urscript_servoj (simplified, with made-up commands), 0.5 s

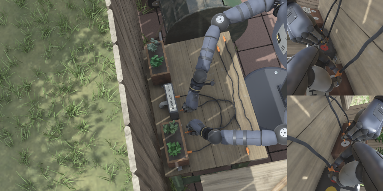R joints 83 -4 -100 55 74 -29 -30, 678 168 53, 61 -2 -79, 4 100 0, 0, tips 15 36 125, 16 57 126, 7 45 63, -10 43 55, -22 42 51. L joints 76 53 -86 70 123 -43 -105, 681 300 52, 60 0 -80, 0 100 1, 0, tips 14 -36 124, 16 -57 126, 7 -45 63, -10 -43 56, -22 -42 51. Torso joints 681. Base. Camera 764 845 1894, 6 -40 -91, -97 18 -15
right: servoj([1.4563, -0.0672, -1.7491, 0.9581, 1.2836, -0.5074, -0.5309])
right: rq_move(255)
right: set_thumb([0.015, 0.036, 0.125])
right: set_index([0.016, 0.057, 0.126])
right: set_middle([0.007, 0.045, 0.063])
right: set_ring([-0.010, 0.043, 0.055])
right: set_little([-0.022, 0.042, 0.051])
left: servoj([1.3264, 0.9225, -1.4945, 1.2246, 2.1485, -0.7529, -1.8382])
left: rq_move(255)
left: set_thumb([0.014, -0.036, 0.124])
left: set_index([0.016, -0.057, 0.126])
left: set_middle([0.007, -0.045, 0.063])
left: set_ring([-0.010, -0.043, 0.056])
left: set_little([-0.022, -0.042, 0.051])
set_torso([0.681])
set_base([0.000, 0.000, 0.0000])

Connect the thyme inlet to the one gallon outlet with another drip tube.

right: servoj([1.4005, -0.0982, -1.6414, 0.8451, 1.3255, -0.5428, -0.7055])
right: set_thumb([0.017, 0.052, 0.120])
right: set_index([0.018, 0.042, 0.121])
right: set_ring([-0.010, 0.044, 0.055])
right: set_little([-0.021, 0.042, 0.051])
left: servoj([1.3268, 0.8691, -1.4822, 1.1322, 2.1641, -0.7828, -1.8729])
left: set_thumb([0.017, -0.050, 0.120])
left: set_index([0.018, -0.043, 0.121])
left: set_middle([0.007, -0.044, 0.063])
left: set_little([-0.021, -0.042, 0.051])
set_base([0.000, 0.000, -0.0003])
